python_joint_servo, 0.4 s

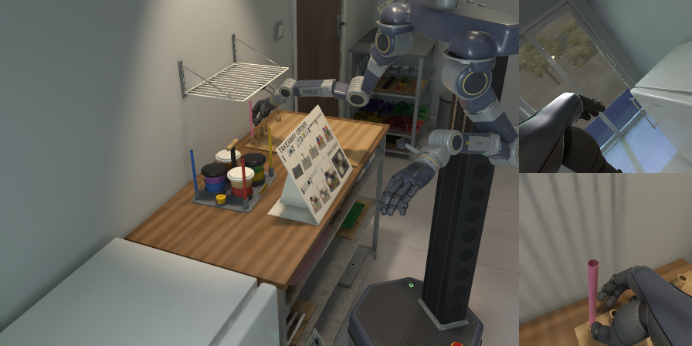R joints 73 40 -44 50 14 -37 62, 483 -681 116, 51 4 -86, 9 -100 0, 30, tips 15 24 124, 24 69 125, 7 69 125, -9 40 66, -22 39 60. L joints -8 -32 36 135 2 -42 17, 360 388 287, 43 25 -87, -75 -43 -50, 96, tips 15 12 123, 21 -106 124, 4 -106 125, -13 -107 122, -28 -104 102. Torso joints 726. Base. Camera 906 1380 1009, -18 -86 -48, -97 23 -5
right.servo_j([1.275, 0.701, -0.763, 0.879, 0.250, -0.639, 1.074])
right.gripper.move(0.030)
right.move_thumb(0.015, 0.024, 0.124)
right.move_index(0.024, 0.069, 0.125)
right.move_middle(0.007, 0.069, 0.125)
right.move_ring(-0.009, 0.040, 0.066)
right.move_little(-0.022, 0.039, 0.060)
left.servo_j([-0.141, -0.556, 0.630, 2.362, 0.041, -0.739, 0.301])
left.gripper.move(0.096)
left.move_thumb(0.015, 0.012, 0.123)
left.move_index(0.021, -0.106, 0.124)
left.move_middle(0.004, -0.106, 0.125)
left.move_ring(-0.013, -0.107, 0.122)
left.move_little(-0.028, -0.104, 0.102)
torso.move(0.726)
base.move(0.000, 0.000, 0.000)

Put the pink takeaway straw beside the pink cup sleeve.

right.servo_j([1.251, 0.702, -0.757, 0.836, 0.240, -0.605, 1.088])
right.move_thumb(0.016, 0.024, 0.124)
right.move_index(0.024, 0.070, 0.125)
right.move_little(-0.021, 0.039, 0.059)
left.servo_j([-0.141, -0.555, 0.630, 2.362, 0.040, -0.740, 0.301])
